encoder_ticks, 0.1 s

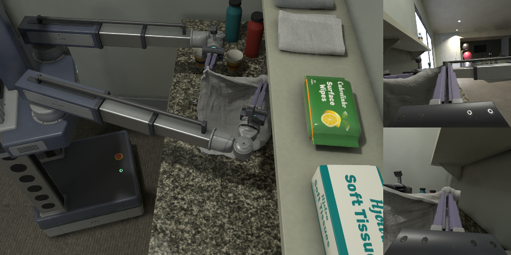R joints 35 172 172 101 -90 90, 794 -401 279, 55 81 20, 83 -56 0, 4. L joints -20 161 164 105 -95 91, 636 -288 296, -40 -88 26, -91 42 0, 4. Torso joints 624. Camera 364 -1160 1174, 14 58 -80, 97 -25 -1
2442,172,172,3201,1021,3073,4,1820,161,164,3247,972,3087,4,624

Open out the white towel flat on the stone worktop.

2432,168,168,3312,1020,3073,5,1800,154,158,3372,994,3090,4,624
